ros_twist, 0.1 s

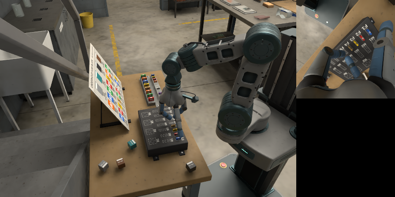R 375 -151 89, 0 0 -100, 96 -27 0, 4, tips 0 -13 155, 118 0 143, 0 10 154, -119 0 143. Base. Camera 760 437 745, -33 -71 -62, -89 46 -5

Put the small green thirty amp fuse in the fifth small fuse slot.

twist: {linear: {x: -0.069, y: -0.200, z: 0.010}, angular: {x: 0.11, y: 0.06, z: 0.00}}
gripper: {position: 0.025}
thumb: {thumb_x: 0.000, thumb_y: 0.000, thumb_z: 0.000}
index: {index_x: 0.015, index_y: 0.000, index_z: -0.021}
middle: {middle_x: 0.000, middle_y: 0.000, middle_z: 0.000}
ring: {ring_x: 0.000, ring_y: 0.000, ring_z: 0.000}
cmd_vel: {linear: {x: 0.000, y: 0.000}, angular: {z: 0.00}}
